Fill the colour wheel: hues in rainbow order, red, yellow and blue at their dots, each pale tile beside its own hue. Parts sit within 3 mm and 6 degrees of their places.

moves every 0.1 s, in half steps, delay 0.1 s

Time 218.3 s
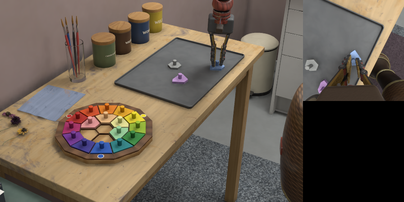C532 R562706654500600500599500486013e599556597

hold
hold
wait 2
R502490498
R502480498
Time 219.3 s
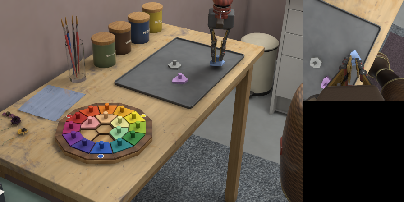C532 R561700653500600501599500487012e601552593

R454446443498472498500
R440464426500462498500
R425482408500452500500
R415492394498444500500
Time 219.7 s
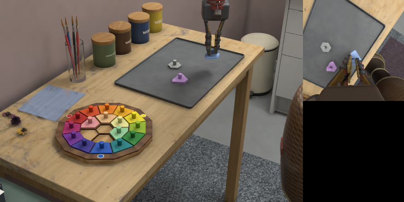C532 R553689643501600501600499506012e600546584

R409496385498440500500
R405498383498436502500
R405498381498436502500
R405496381498436502500
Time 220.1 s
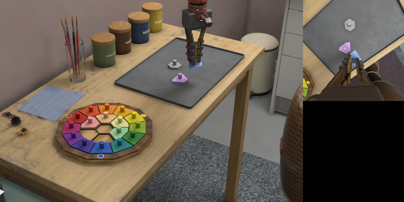C532 R535689622501600501589499545012e592544574

R403496381500438502500
R403496381500436502500
R405498381498436500500
R405498381498436500500
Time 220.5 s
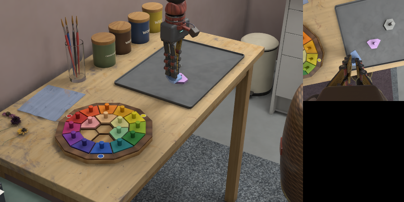C532 R516688598501600501562499578012e583545563

R403498381498438502500
R403498383498436502500
R405496383498436502500
R405498383498436502500
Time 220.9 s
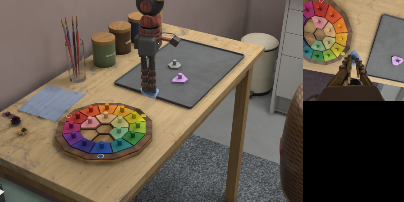C532 R496688575501600501523499597012e573549553

R405498385498438502500
R409498391498440502500
R419496402498446502500
R432496418498454502500
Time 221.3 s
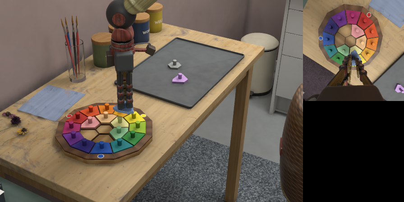C532 R477689552501600501480499598012e562557542

R448496437498464502500
R463498455498474502500
R479502475500484502500
R492508488
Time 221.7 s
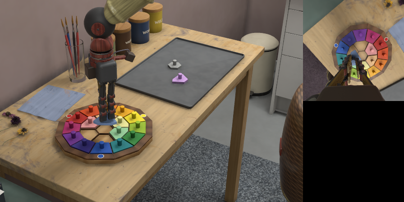C532 R465689537500600500454500589012e555562536

R498516498
R500518502498500500500
R502520502
R502518502
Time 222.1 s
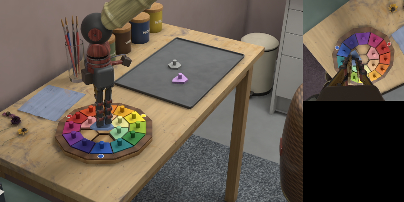C532 R464692536500600500452500587012e553565535

R502510502
hold
hold
hold
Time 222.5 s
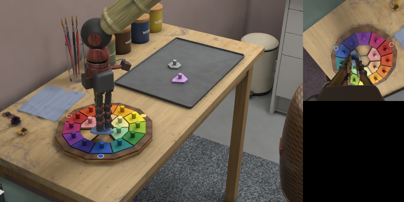C532 R464695536500600500452500587012e552567535

hold
hold
hold
R504496504
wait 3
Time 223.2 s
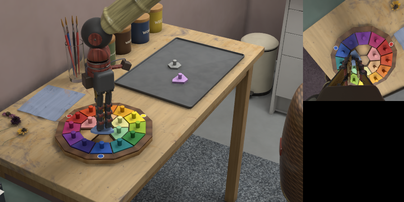C532 R464695536500600500452500588012e552567535

R502508502
R502518502500498500500
R504528502
R504528502
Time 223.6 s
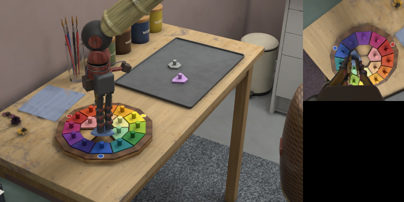C532 R464698536500600500451500587012e552568535

R504526502
R502518502500500502500
R502510500
R504506500
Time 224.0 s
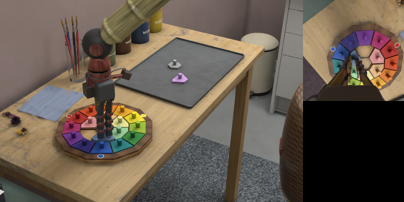C532 R464703536500600500451500587012e550571535

Re482510501
R502500502
hold
hold
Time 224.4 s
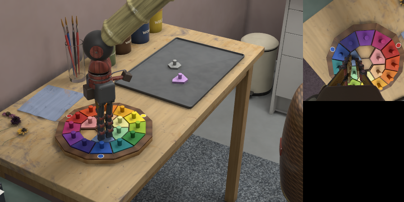C532 R464704536500600500451500587012e549571535

R504498502500500500515
hold
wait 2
R502496502
hold
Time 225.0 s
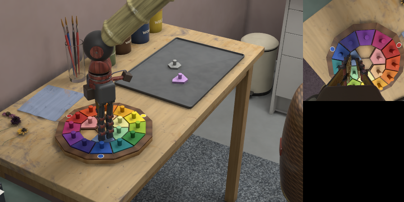C532 R464704536500600500451500587019e549571535

hold
hold
R502490502
R502484502
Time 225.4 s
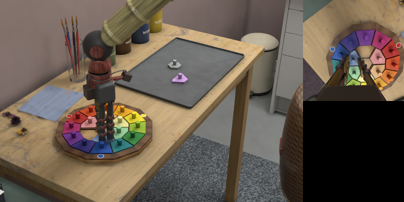C532 R464704536500600500451500587027e549571535

R504470504
R508460508500502500500
R517452522500504500500
R527456535500506500500
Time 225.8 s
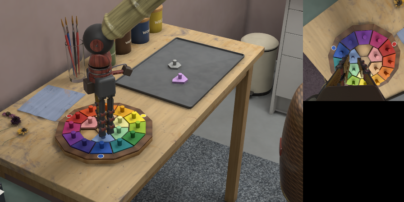C532 R465698537500600500452500587027e551568535

R540470555500508500500
R548484573500510500500
R559492592500514500500
R569496604500516500500
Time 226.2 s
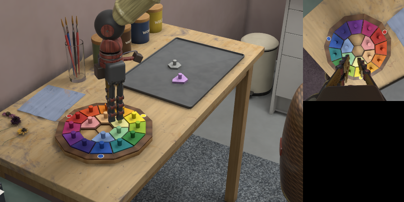C532 R472694549499600500457500590027e557561540

R577496612500518498500
R577496614500518498500
R577496616502518498500
R577498616502518500500
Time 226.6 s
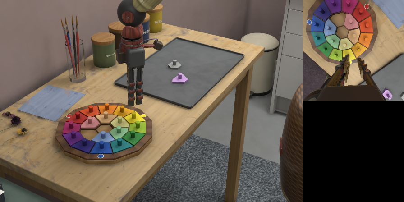C532 R487693571500600499468501595027e564555551

R577496616502518500500
R577498616502518500500
R577496616502518498500
R577498614500518498500
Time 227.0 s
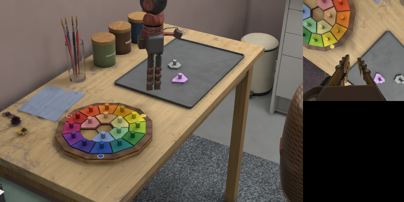C532 R502693594499600500480500598027e573552562

R575496614502518498500
R573496608502518500500
R567496596502514500500
R556496580502512500500
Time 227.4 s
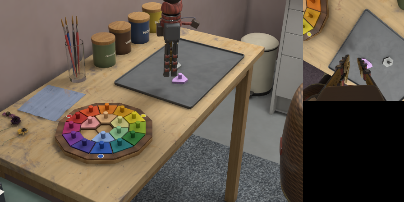C532 R517693616499600499493501600027e580551573

R542498561502510498500
R531498543502508498500
R519504525
R510508512502502500500
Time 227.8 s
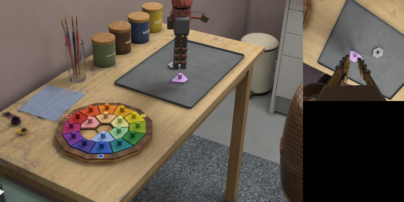C532 R525693628500600499499501600027e584551579

R504516502
R502518498
R502520498
R500516498
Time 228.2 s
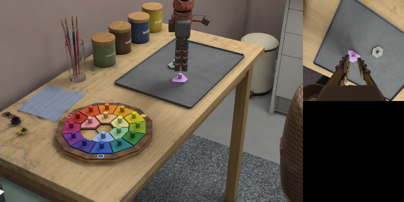C532 R525697629500600500500500600027e583553581

R500510498
hold
R502496498
hold
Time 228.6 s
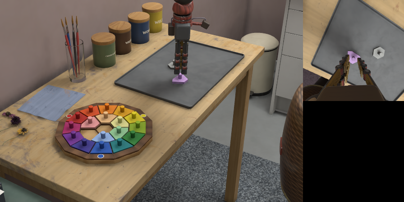C532 R525700629500600500500500600027e582555582

hold
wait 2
R500496494
hold
hold
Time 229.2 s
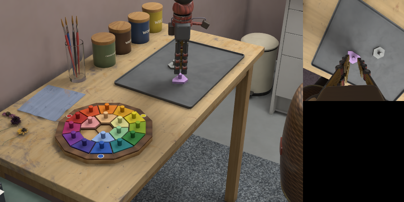C532 R525700629500600500500500600027e582555582

hold
R502506498
R502518500
R502526498
R500524498
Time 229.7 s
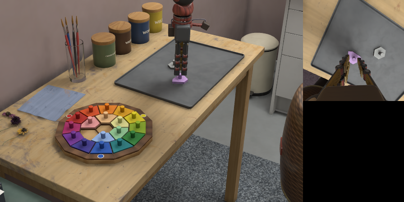C532 R525701629500600500500500600027e582556582

R500518498
R502510498
R502502498
hold
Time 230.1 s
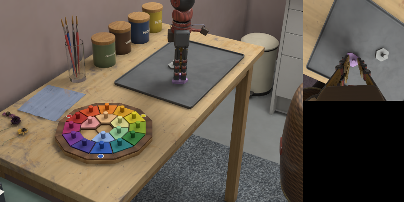C532 R525706629500600500499500600027e580558584

R502498498500500500473
hold
hold
hold
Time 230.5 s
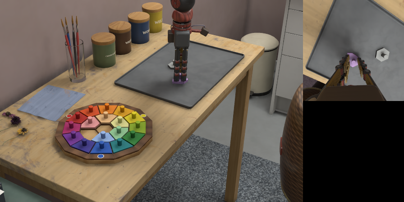C532 R525706629500600500499500600027e580559584

hold
hold
hold
hold
